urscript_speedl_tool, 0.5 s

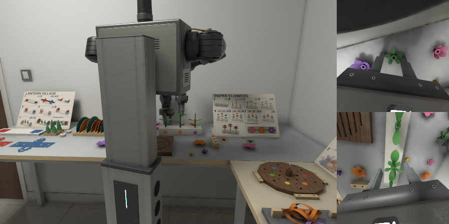R 81 319 1275, 0 100 0, -26 0 96, 58. L -10 459 1482, 6 99 11, 86 0 -52, 44. Base. Camera 474, 0 24 97, 100 1 0

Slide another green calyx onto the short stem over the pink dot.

speedl(in_tool([-0.002, -0.001, -0.058, 0.00, 0.00, 0.00]), a=5) # right
rq_move(120) # right
speedl(in_tool([0.005, 0.003, -0.054, -0.01, 0.00, 0.11]), a=5) # left
rq_move(162) # left
set_base([0.000, 0.000, 0.000])
